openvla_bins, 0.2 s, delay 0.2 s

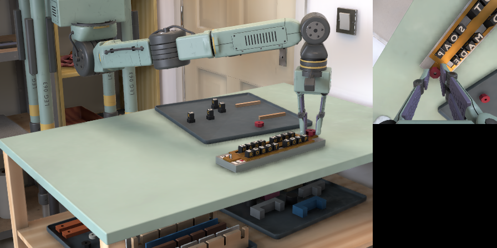R 310 6 1543, 3 95 31, -96 -7 28, 23. Base. Camera 534, -2 -95 -31

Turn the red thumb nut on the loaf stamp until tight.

128 128 128 129 140 132 26 128 128 128
